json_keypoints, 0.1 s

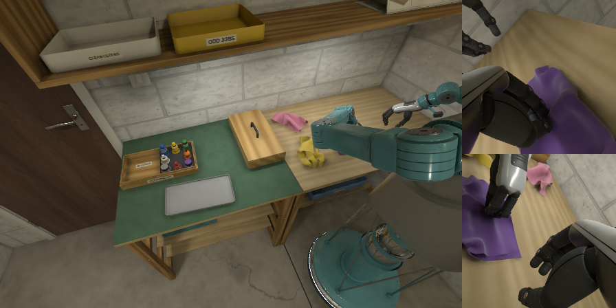R 427 -249 902, 0 0 -100, 77 64 0, 30, tips 15 24 124, 21 69 125, 4 69 125. L 439 -74 823, -1 -3 -100, 7 100 -3, 0, tips 16 -44 122, 22 -58 124, 5 -56 123. Base. Camera -122 687 1609, 65 -14 -75, -28 -96 -6
{"right": {"points": [427.5, -248.9, 1022.5, 408.1, -265.1, 902.5, 446.8, -233.3, 902.4], "thumb": [14.7, 24.2, 124.3], "index": [20.9, 69.1, 125.3], "middle": [3.7, 69.4, 125.2]}, "left": {"points": [439.7, -70.4, 942.7, 439.2, -64.0, 822.5, 437.8, -83.9, 823.1], "thumb": [16.4, -44.0, 121.7], "index": [21.6, -57.9, 124.4], "middle": [4.6, -56.5, 123.4]}, "base": [0.0, 0.0, 0.000]}

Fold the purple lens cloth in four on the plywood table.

{"right": {"points": [427.4, -249.0, 1022.4, 407.9, -265.3, 902.4, 446.9, -233.3, 902.3], "thumb": [15.4, 23.8, 124.3], "index": [21.3, 68.9, 125.4]}, "left": {"points": [440.3, -70.2, 953.1, 439.9, -63.8, 832.8, 438.5, -83.8, 833.4], "thumb": [17.5, -58.6, 115.4], "index": [20.5, -44.8, 119.4], "middle": [4.8, -53.2, 122.0]}, "base": [0.0, 0.2, 0.000]}
